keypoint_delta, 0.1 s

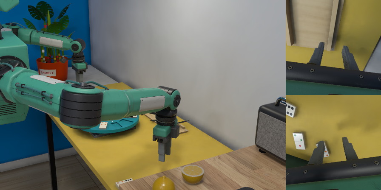R 76 619 1133, -1 100 1, 42 0 91, 42. L -347 616 1940, 0 100 0, -46 0 89, 42. Base. Camera 1461, 0 33 94, 100 0 0

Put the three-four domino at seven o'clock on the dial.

R522518459506501497499501500 L500500500500501500500500500 B500500500
